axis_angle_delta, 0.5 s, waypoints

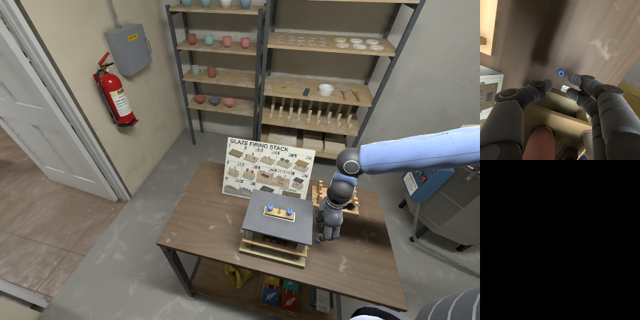R 482 -465 97, -2 -1 -100, -99 16 2, 26, tips 0 -25 177, 15 24 178, -15 23 178. Base. Camera 136 -30 906, 71 -18 -68, -25 -97 0

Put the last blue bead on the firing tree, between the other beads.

position: -0.2 -0.1 -7.6; rotation: 0.32 -0.95 0.00 0.9; gripper: 2.6; index: 0.0 0.0 0.0; middle: 0.0 0.0 0.0
base: 0.0 0.0 0.0
